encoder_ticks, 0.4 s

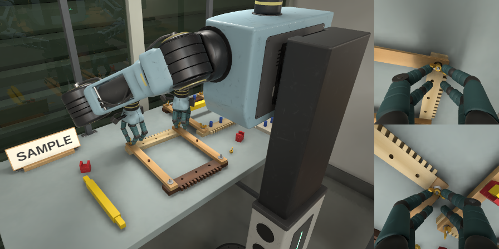R joints 58 25 -86 90 -119 81 -58, 437 -60 52, 0 0 -100, 57 -82 0, 15, tips 18 -15 131, 19 16 131, -19 16 131, -19 -15 131. L joints 57 36 -81 90 -117 79 61, 469 151 53, 0 0 -100, 99 12 0, 15, tips 19 16 131, 19 -15 131, -19 -15 131, -19 15 131. Torso joints 801. Base. Camera -341 589 641, 65 -57 -50, -66 -76 1
2711,2330,1073,3074,693,2967,1391,15,18,-15,131,19,16,131,-19,16,131,-19,-15,131,2697,2463,1126,3074,720,2945,2742,15,19,16,131,19,-15,131,-19,-15,131,-19,15,131,801,0,0,2048

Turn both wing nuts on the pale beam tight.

2622,2273,1182,3046,603,3037,2082,14,18,-15,132,19,15,131,-19,16,131,-19,-15,131,2745,2511,1043,3136,752,2901,2063,14,19,15,131,19,-15,131,-19,-15,131,-19,15,131,801,0,0,2048
